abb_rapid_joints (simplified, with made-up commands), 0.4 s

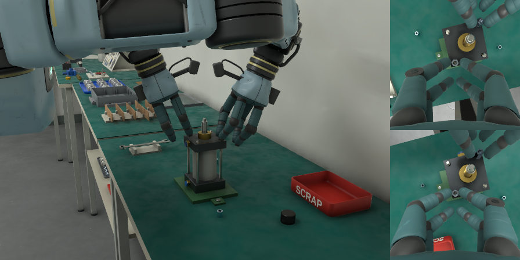R joints 96 20 -103 75 121 -91 -24, 451 -58 123, -40 10 -91, 24 97 0, 10, tips 18 -12 129, 19 14 130, -19 10 129, -19 -9 129. L joints 121 17 -116 129 -99 61 9, 365 3 125, 36 -9 -93, -24 -97 0, 13, tips 18 15 130, 19 -14 130, -19 -9 128, -19 10 128. Torso joints 658. Base. Camera 121 -714 359, 35 89 -29, 93 -36 -1
T_ROB_R: MoveAbsJ [96.0,20.2,-102.8,75.0,120.7,-91.1,-24.4], v10, fine, tool0;
T_ROB_R: g_MoveTo 9.5;
T_ROB_R: Set_thumb [17.8,-12.0,129.0];
T_ROB_R: Set_index [18.6,13.7,130.0];
T_ROB_R: Set_middle [-18.6,9.9,128.6];
T_ROB_R: Set_ring [-18.6,-8.8,128.6];
T_ROB_L: MoveAbsJ [121.5,16.9,-116.1,129.1,-99.2,60.9,9.3], v10, fine, tool0;
T_ROB_L: g_MoveTo 12.9;
T_ROB_L: Set_thumb [18.0,15.0,130.0];
T_ROB_L: Set_index [18.6,-14.1,130.2];
T_ROB_L: Set_middle [-18.6,-9.3,128.3];
T_ROB_L: Set_ring [-18.6,9.6,128.2];
Set_torso [657.6];
Set_base [0.0,0.0,0.0];

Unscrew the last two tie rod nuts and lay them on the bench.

T_ROB_R: MoveAbsJ [101.8,43.6,-107.8,105.3,115.1,-62.1,38.9], v400, fine, tool0;
T_ROB_R: g_MoveTo 8.9;
T_ROB_R: Set_thumb [17.7,-11.9,128.8];
T_ROB_R: Set_index [18.6,13.4,129.7];
T_ROB_R: Set_middle [-18.6,10.4,128.6];
T_ROB_R: Set_ring [-18.6,-9.3,128.5];
T_ROB_L: MoveAbsJ [115.7,35.5,-118.0,125.3,-83.1,47.0,-80.7], v200, fine, tool0;
T_ROB_L: g_MoveTo 19.2;
T_ROB_L: Set_thumb [19.0,18.0,131.2];
T_ROB_L: Set_index [18.6,-18.2,131.3];
T_ROB_L: Set_middle [-18.6,-17.1,130.4];
T_ROB_L: Set_ring [-18.6,17.5,131.0];
Set_base [0.2,0.0,0.0];
